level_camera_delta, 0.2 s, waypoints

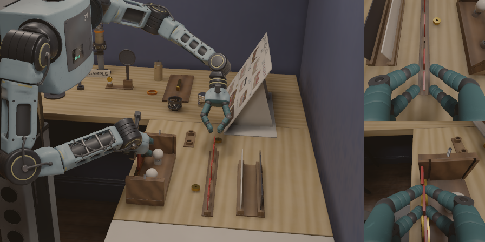R -118 821 1471, 12 64 76, 99 0 -15, 0, tips 19 -8 131, 19 7 131, -19 7 131, -19 -8 131. L 120 791 1562, -7 77 -64, -99 0 11, 14, tips 18 15 131, 19 -15 131, -19 -15 131, -19 15 131. Base. Camera 895, 1 44 90, 100 -1 0

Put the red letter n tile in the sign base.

R500503500500503500500t500507497i500488494m500486494r500513494 L500500500500500500501t500501500i500500499m500499500r500500500 B500500500
